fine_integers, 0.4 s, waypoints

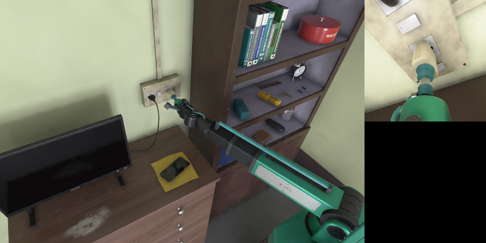R 858 241 299, 100 0 0, 0 -25 97, 40. Camera -18 688 1035, 63 -37 -68, -49 -87 1
85820,24073,29940,13944,10732,13916,4000

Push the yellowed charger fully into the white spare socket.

79899,24018,29898,13951,10741,13916,4000
